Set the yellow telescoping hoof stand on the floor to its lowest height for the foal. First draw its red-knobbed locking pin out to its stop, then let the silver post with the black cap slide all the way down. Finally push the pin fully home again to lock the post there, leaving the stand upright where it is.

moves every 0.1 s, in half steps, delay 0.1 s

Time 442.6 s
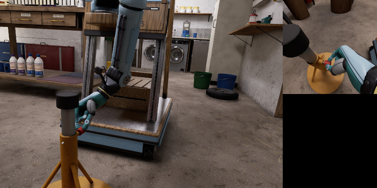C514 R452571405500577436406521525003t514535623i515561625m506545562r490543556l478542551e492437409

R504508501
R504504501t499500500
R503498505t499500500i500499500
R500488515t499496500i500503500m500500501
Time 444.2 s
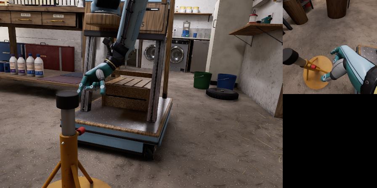C514 R453546431501576436405521525066t515492624i515603625m506543574r490540566l479539559e498422413

hold
hold
hold
hold
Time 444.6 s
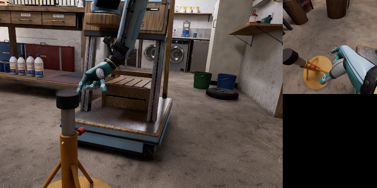C514 R453546431500576436405521525071t515488623i515605623m506543574r490540566l478539560e498422413

hold
hold
hold
hold
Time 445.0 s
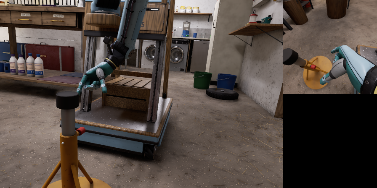C514 R453546431500576436405521525071t515488623i515605623m506543574r490540566l478539560e498422413

hold
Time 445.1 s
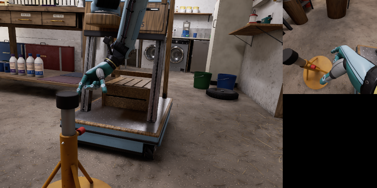C514 R453546431500576436405521525071t515488623i515605623m506543574r490540566l478539560e498422413

hold
hold
hold
hold
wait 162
done
